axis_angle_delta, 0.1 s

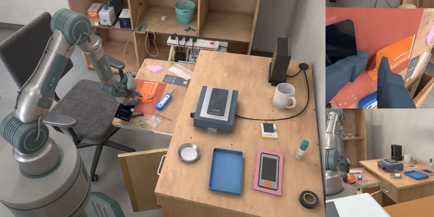R 563 231 30, 59 26 -77, 70 31 64, 23. Camera 171 -849 1115, 30 62 -72, 87 -49 -6

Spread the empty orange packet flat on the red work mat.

position: 0.0 0.1 0.9; rotation: -0.40 0.92 0.00 0.6
